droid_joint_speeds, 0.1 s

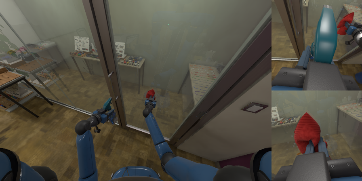R joints -17 11 86 -64 -40 66, 689 -164 276, 93 -32 -19, -33 -94 0, 14. L joints 14 -12 138 35 -74 -32, 487 189 358, 79 -38 -48, -43 -90 0, 38. Torso joints 757. Base. Camera 109 -1 936, 71 0 -70, 0 -100 0

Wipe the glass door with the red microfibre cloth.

[-0.36, 0.39, -0.85, -0.62, -0.19, 0.83, 0.90, -0.02, -0.02, 0.03, -0.02, 0.01, 0.01, 0.70, 0.000, 0.000, 0.000, 0.00]
